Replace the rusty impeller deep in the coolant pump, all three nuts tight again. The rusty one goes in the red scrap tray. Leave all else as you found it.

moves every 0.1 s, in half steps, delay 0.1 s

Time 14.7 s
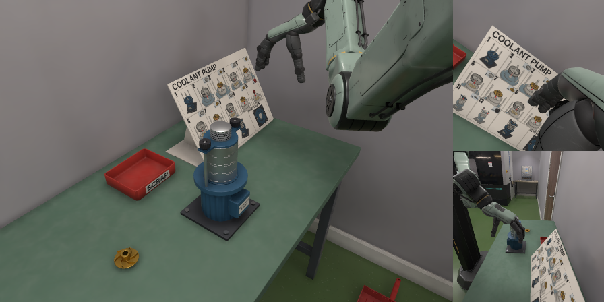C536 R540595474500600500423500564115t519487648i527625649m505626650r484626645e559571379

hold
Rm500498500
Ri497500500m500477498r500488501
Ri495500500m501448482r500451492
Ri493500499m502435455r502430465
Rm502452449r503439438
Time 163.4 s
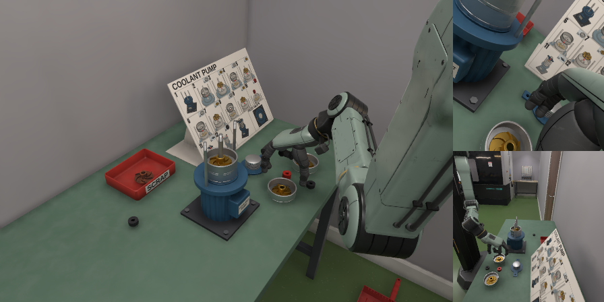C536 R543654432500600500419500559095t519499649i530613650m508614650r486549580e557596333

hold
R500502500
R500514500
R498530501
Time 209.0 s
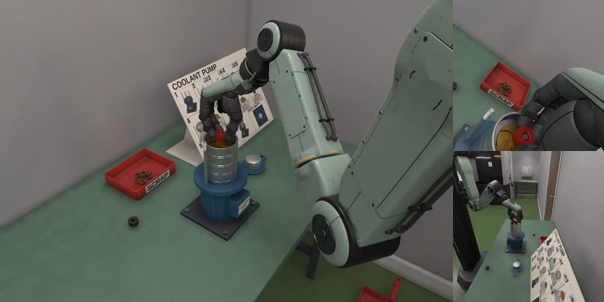C536 R499610416500600499431501573016t517538647i530575649m506572649r486549575e547597328

R496498501502574499500t510548474r500500497
R493498495500572500500i495474489m495477487r500501497
R491496492500550500500t517541478i491479491r500501497
R493502488499520498500t516528485i491477491m496475488r500501497
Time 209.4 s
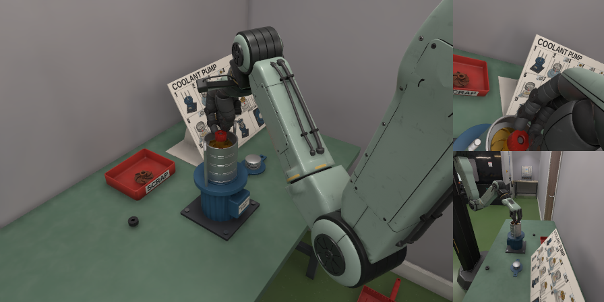C536 R499609417500600500475500597000t508562638i533568648m502569648r486549571e545597324

Rt516525487i494477490r500501497
Ri497476490m504474487
Rt513522487i502475489m498471485r500501498
R506504485t511515492i501479491m497475487r500500501
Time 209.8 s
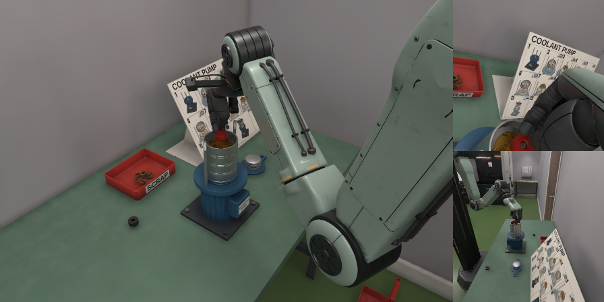C536 R497609417499600501476499597000t515567637i531563648m509573651r486550568e545597324

R504502486t506491504i499499498m498490494r500499505
Rt504467510i503514501m499506497r500497508
Rt504463511i504518502m499510499r500497508
Rt504458512i502518503r500499507
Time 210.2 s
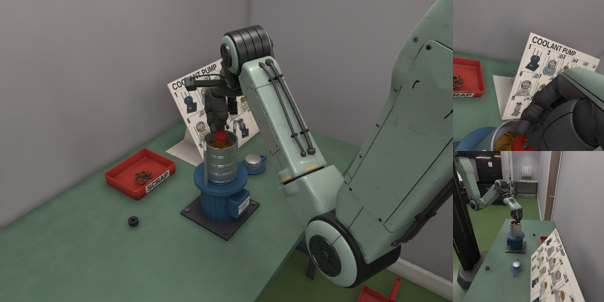C536 R498607417499600501476499597000t519557640i530575649m509577649r486548576e545597324

Rt502459509i500508501m500506501
Rt501464507
Rt501461506
Rt502459506
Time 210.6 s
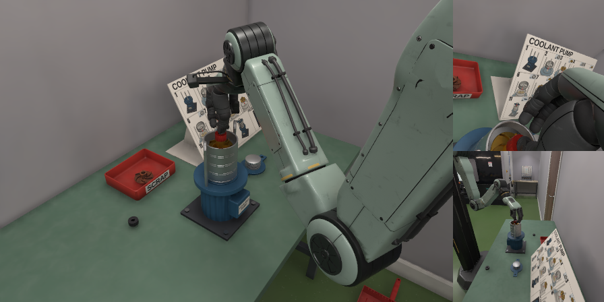C536 R498607418499600501477498597019t519545644i531583650m509583650r486548580e544597325

Rt503458505
Rt503457505
Rt503457504
Rt503455504
